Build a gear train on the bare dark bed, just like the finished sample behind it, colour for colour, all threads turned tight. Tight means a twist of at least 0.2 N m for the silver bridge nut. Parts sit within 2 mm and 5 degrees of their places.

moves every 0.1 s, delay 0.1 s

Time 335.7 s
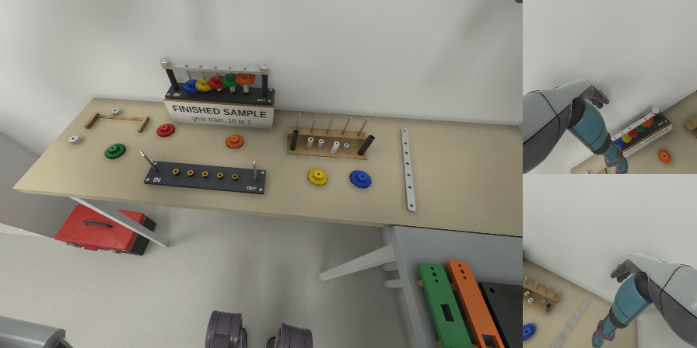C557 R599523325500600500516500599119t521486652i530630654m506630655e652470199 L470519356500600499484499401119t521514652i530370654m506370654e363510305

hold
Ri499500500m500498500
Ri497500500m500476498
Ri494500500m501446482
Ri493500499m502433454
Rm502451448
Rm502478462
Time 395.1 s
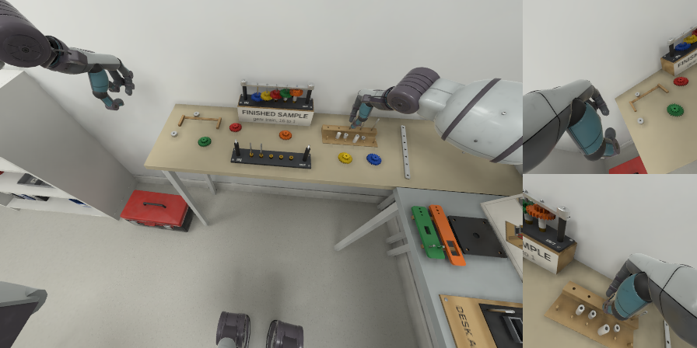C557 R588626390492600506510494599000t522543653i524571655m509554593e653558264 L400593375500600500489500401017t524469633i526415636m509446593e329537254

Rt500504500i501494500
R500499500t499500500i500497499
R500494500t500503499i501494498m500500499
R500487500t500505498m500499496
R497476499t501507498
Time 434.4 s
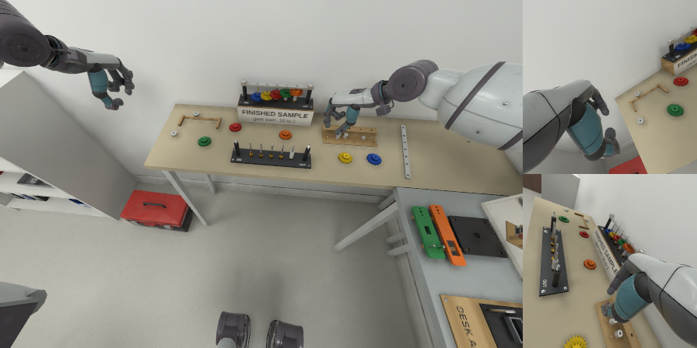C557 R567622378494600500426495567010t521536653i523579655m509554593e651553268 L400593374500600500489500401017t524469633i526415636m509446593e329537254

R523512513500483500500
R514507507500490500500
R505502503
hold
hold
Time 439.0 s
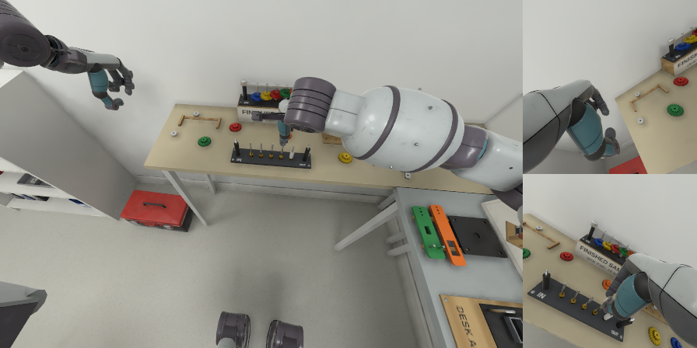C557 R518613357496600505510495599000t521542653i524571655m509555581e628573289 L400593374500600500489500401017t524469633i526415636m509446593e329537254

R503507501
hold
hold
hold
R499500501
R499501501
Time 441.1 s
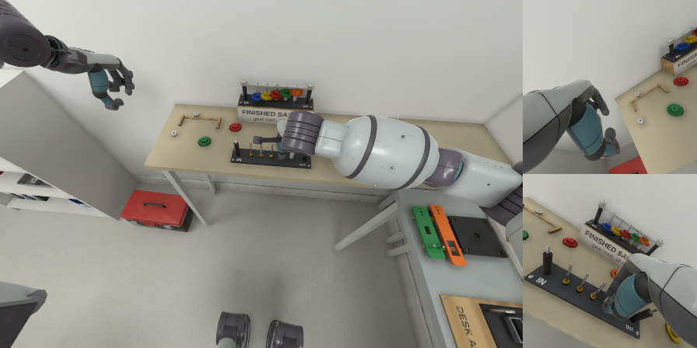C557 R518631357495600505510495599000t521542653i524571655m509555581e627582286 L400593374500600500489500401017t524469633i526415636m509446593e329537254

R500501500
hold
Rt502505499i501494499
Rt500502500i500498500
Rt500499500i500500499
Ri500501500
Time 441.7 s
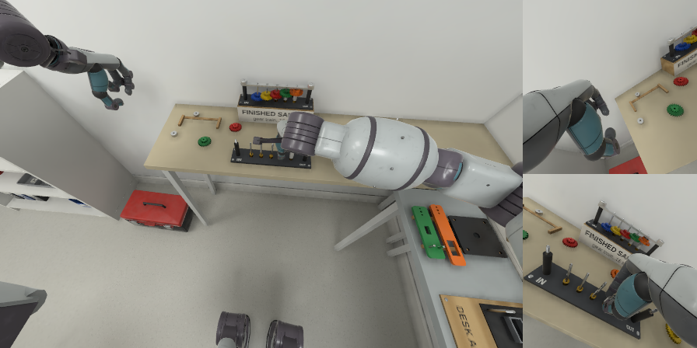C557 R518631357495600506510495599001t521541654i524571656m509555581e627582286 L400593374500600500489500401017t524469633i526415636m509446593e329537254

Rt500499500
Rt500499500i500501500
Rt500497500i499503500
Rt500493500i499509499m500500503
Rt500495500i499507499m500499506
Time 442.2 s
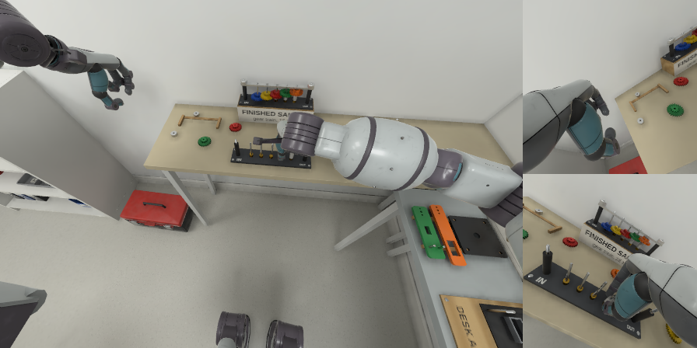C557 R518631357495600505510495599009t521536654i523577655m509555582e627582286 L400593374500600500489500401017t524469633i526415636m509446593e329537254

Rt500498500m500500505
Rt500501500i500501500
Rm500500503
R500498500
R500486500m500500503
R500472501m500500503
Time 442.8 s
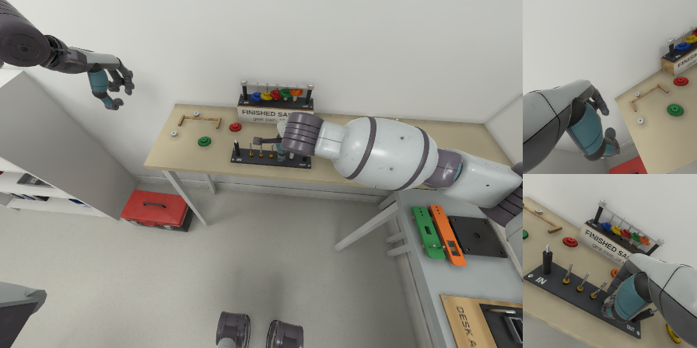C557 R518630357495600505510495599011t521536654i523580655m509554588e627581286 L400593374500600500489500401017t524469633i526415636m509446593e329537254

R502458502e503479508
R507456503500502500500m499500503e504476508
R522467510500512500500e505483503
R538487515499523500500e504494499
R547502519499529499500m500500501e503502497
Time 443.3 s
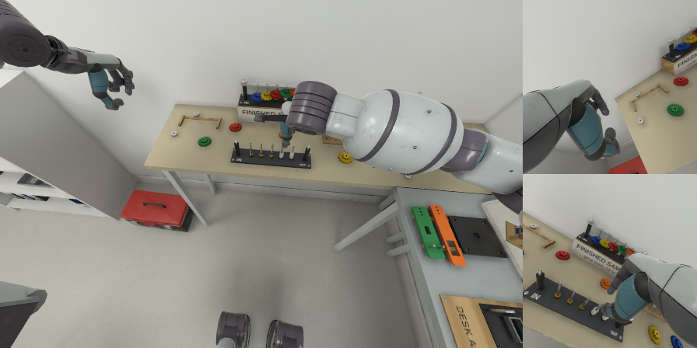C557 R524613359496600506521495598010t521536654i523580655m508554592e629574288 L400593375500600500489500401017t524469633i526415636m509446593e329537255

R548511520499532499500e499506498
R547514520500533499500e497508499
R547514520500533499500e495509500
R547516519500533498500e494510501
R547515519500533498500e492509502
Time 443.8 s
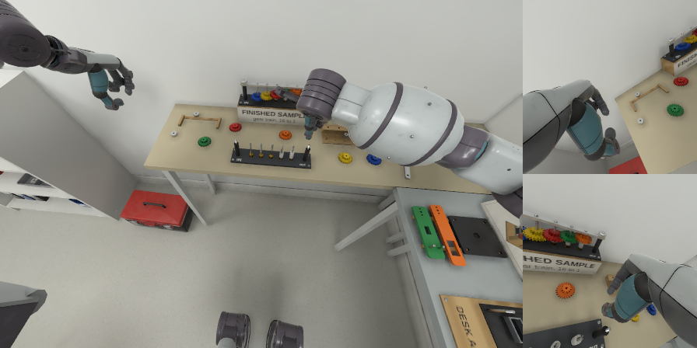C557 R549618369498600506570497571010t521536654i523580655m508554593e629577286 L400593374500600500489500401017t524469633i526415636m509446593e329536254

R548515519500533498500e491509503
R548516520499532499500e492505505
R546516519499532499500e495488511
R543513518500530498500e498475515
R537510515501525498500e498474514
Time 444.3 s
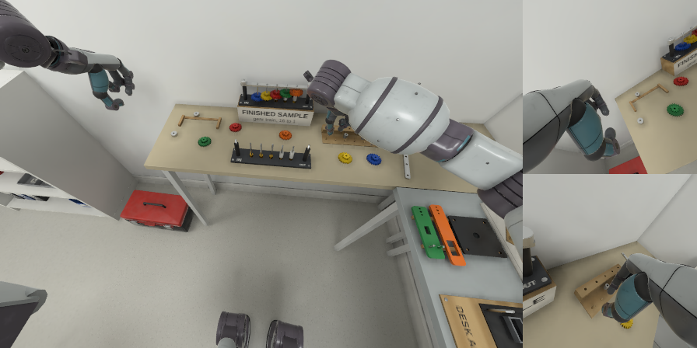C557 R575626380503600505598497517010t521536654i523580655m508554593e626575290 L400593375500600500489500401017t524469633i526415636m509446593e329537254

R529508511500519499500e498483510
R516504507500511499500e498490506
R506502502
hold
R500499500500500500500
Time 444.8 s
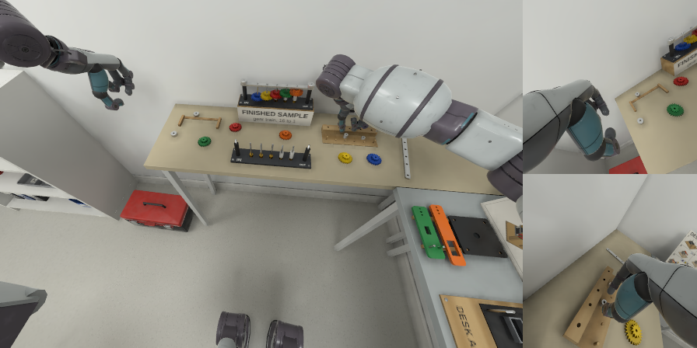C557 R583628383504600504600496499010t521536654i523580655m508554593e626570293 L400593374500600500489500401017t524469633i526415636m509446593e329537254

R500501500
R501509501e500496501
R502516501e500493503
R501517501e500496502
R500514500
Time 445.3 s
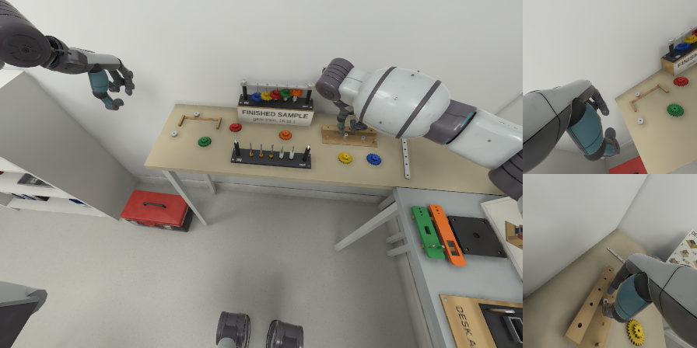C557 R583633383505600504600495499010t521536654i523580655m508554593e625568293 L400593374500600500489500401017t524469633i526415636m509446593e329537254

R500508500
hold
hold
hold
R500500499t500503500i500498500
Rt500506500i500495500
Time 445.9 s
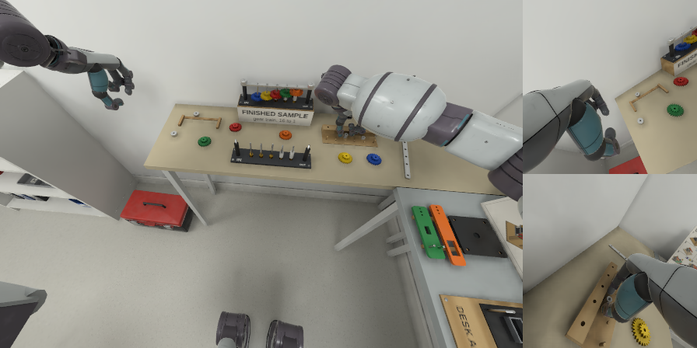C557 R583635383504600504600496499010t521536654i523580655m508554593e625569293 L400593374500600500489500401017t524469633i526415636m509446593e329537254

R499500499
Rt500506500i500495500
Rt500505500i500495500
Rt500505500i501495500
Rt501503499i501497499m500500499
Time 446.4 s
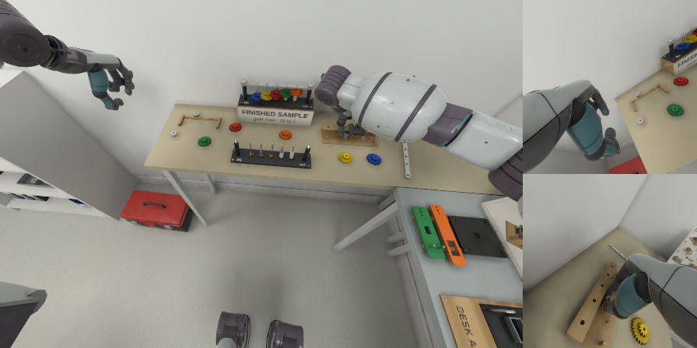C557 R583635383504600504600496499001t521543654i524574656m508554593e625569293 L400593374500600500489500401017t524469633i526415636m509446593e329537254

Rt501506498i501494498m500500496
hold
R500499500t501508498i501492498m500500496
R500493500m500500496e502489502
R497487499500499500500e504478504
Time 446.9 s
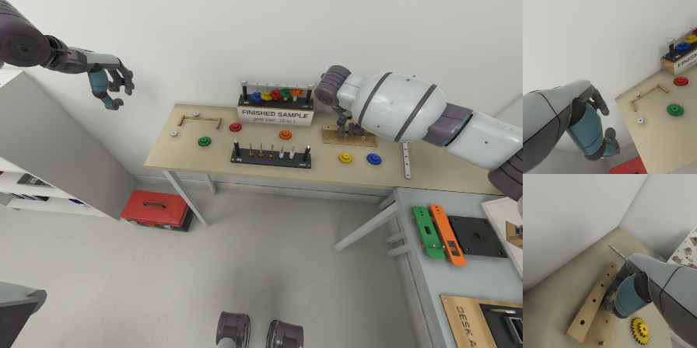C557 R583635383504600504600496499000t521544654i524573655m508554588e626568293 L400593374500600500489500401017t524469633i526415636m509446593e329536254

R487482496500493500500m500500496e505468506
R475481491500486500500e505471504
R463481487500479500500m500500496e505478502
R455483484499474501500e504486500
R451486483499471501500e503489500
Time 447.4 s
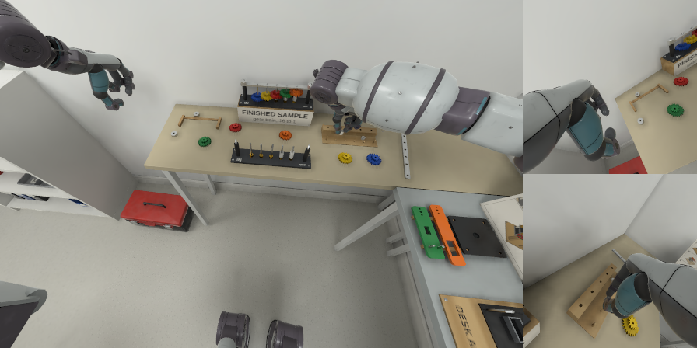C557 R571626379504600506597495522000t522544654i524573655m508554583e628556295 L400593375500600500489500401017t524469633i526415636m509446593e329537255

R450485484500470501500m500501498e502489501
R450488482500470501500e500491502
R450487482500470501500e500490502
R450485483500470501500e498489503
R449486483499470501500e498490504
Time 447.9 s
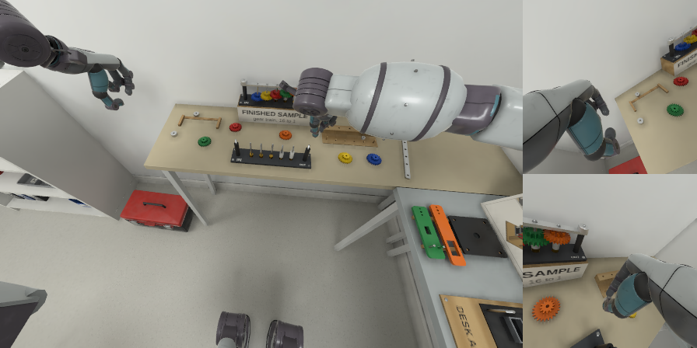C557 R546619370501600507573495568000t522544654i524573655m508555580e627550297 L400593375500600500489500401017t524469633i526415636m509446593e329537254

R449486483500470501500e496498504
R449487483500470501500
R451489484500470502500
R454490485500472502500
R462498487500478501500e493498506
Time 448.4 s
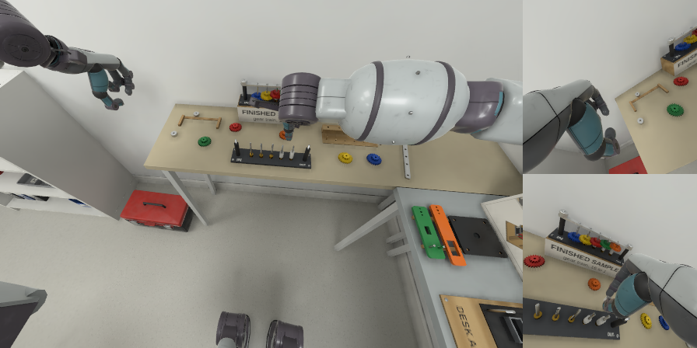C557 R520613361498600506528495596000t522544654i524573655m508555580e624549300 L400593374500600500489500401017t524469633i526415636m509446593e329537254

R471503491500485501500e492500506
R484504496
R494502499
hold
R500500500500499501500
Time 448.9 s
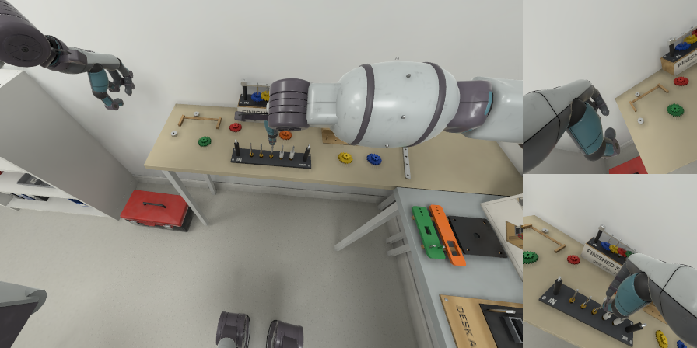C557 R510613357496600505511495599000t522544654i524573655m508555580e622549302 L400593374500600500489500401017t524469633i526415636m509446593e329537254

hold
R500500500
hold
R502504500
R503508500
hold
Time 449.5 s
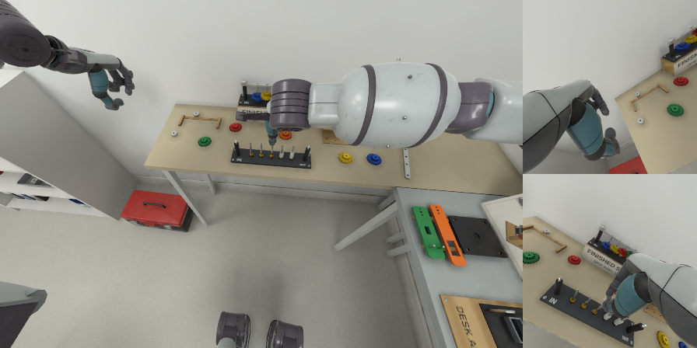C557 R510614357496600505510495599000t522544654i524573655m508555580e623550301 L400593375500600500489500401017t524469633i526415636m509446593e329537254

hold
hold
hold
R500504501
R500507501
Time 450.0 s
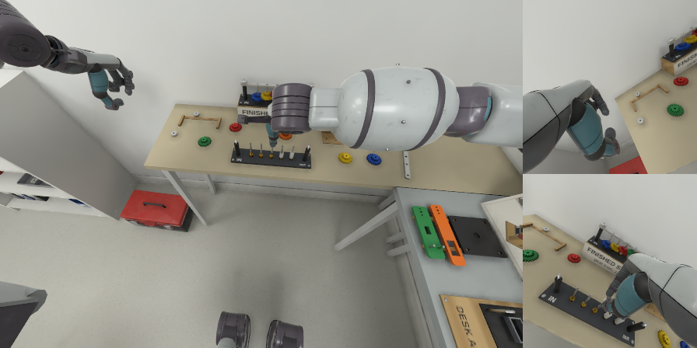C557 R510616358496600505510495599000t522544654i524573655m508555580e623551301 L400593375500600500489500401017t524469633i526415636m509446593e329537254

R500506500
hold
hold
R499511499e498503501
R498522499e496510501
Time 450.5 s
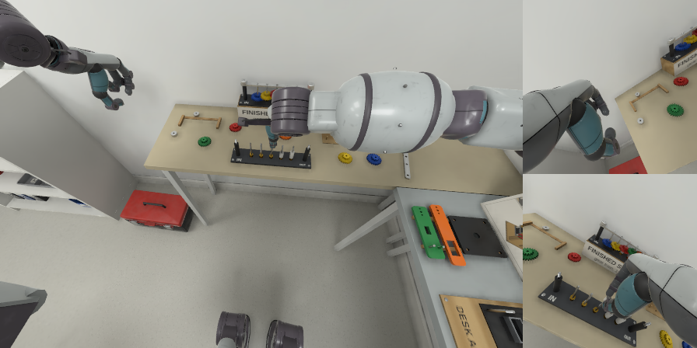C557 R510618358496600505510495599000t522544654i524573655m508555580e622552301 L400593375500600500489500401017t524469633i526415636m509446593e329537255

R498530499e495515500
R499528500
R500524499
R500518499
R500509500
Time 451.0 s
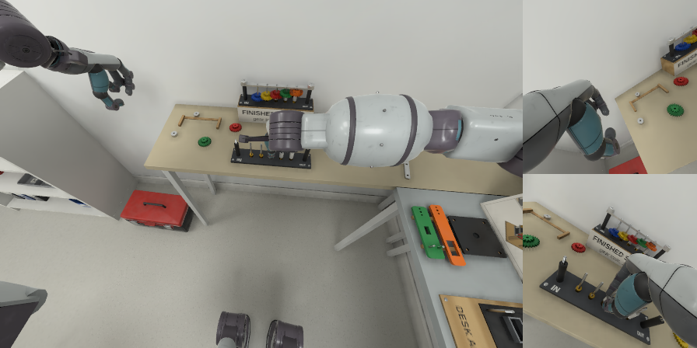C557 R509632358496600505510495599000t522544654i524573655m508555580e621559300 L400593375500600500489500401017t524469633i526415636m509446593e329537255

R500503500
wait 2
Rt500504499i501496499
Rt500501500i500500501
Rt500499500i500501500
hold
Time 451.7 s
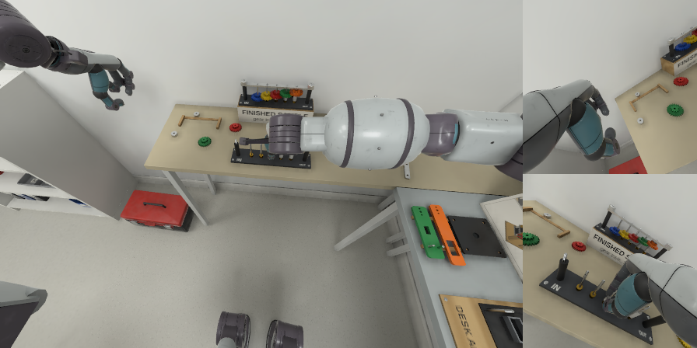C557 R509632358496600505510495599001t521543654i524574656m508555580e621560300 L400593375500600500489500401017t524469633i526415636m509446593e329537255

Rt500499500i500501499
Rt500499500
Rt500495500i499506500m500500501
Rt500492499i499506500m500498504
Rt500495500i499504500m500498506
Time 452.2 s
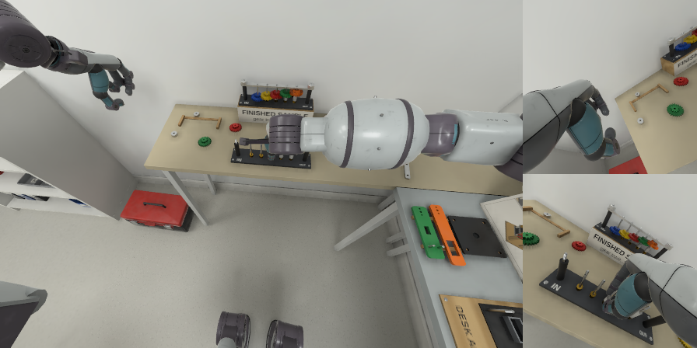C557 R510632358496600505510495599008t521538654i524579655m508555582e621560300 L400593375500600500489500401017t524469633i526415636m509446593e329537255

Rt500498500m500498506
Rm500501508
Ri500499500m500501506
R500494500m500502504
R500485500m500501502e500489503
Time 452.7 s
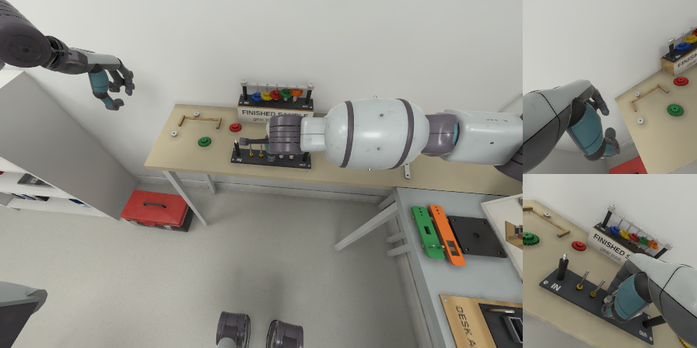C557 R510632357496600505510495599010t521536654i523580655m509554591e621560300 L400593375500600500489500401017t524469633i526415636m509446593e329537254

R500476501
R500471501m500500501
R500471500
R500475500e500484502
R500483500
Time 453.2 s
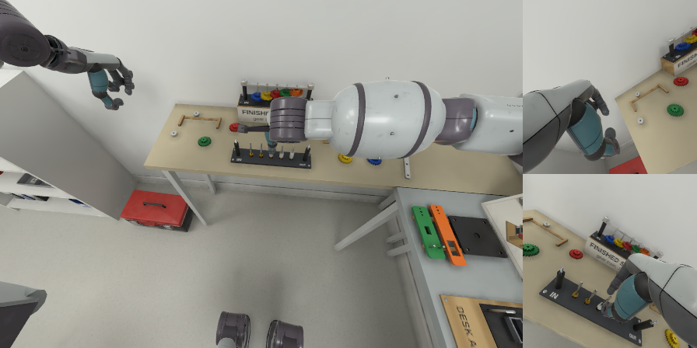C557 R510618357496600505510495599010t521536654i523579655m509555593e622552301 L400593375500600500489500401017t524469633i526415636m509446593e329537254

R499492500
hold
hold
hold
Rt500499500i500503500
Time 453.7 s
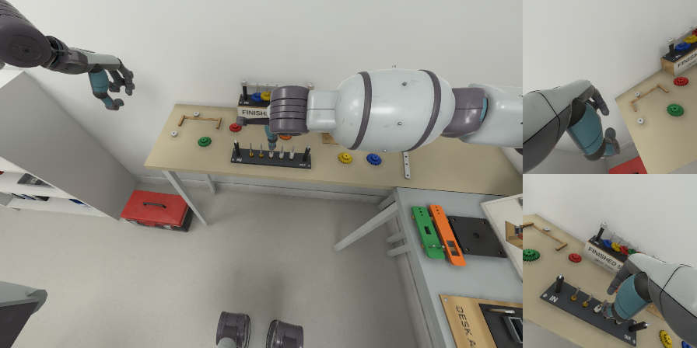C557 R509617357496600505510495599010t521536654i523579655m509555593e622551301 L400593375500600500489500401017t524469633i526415636m509446593e329537254

Rt500489502i499515502
Rt500471502i498529502
Rt500458499i498541498
Rt501465498i500532497
Rt500475496i500522496
hold
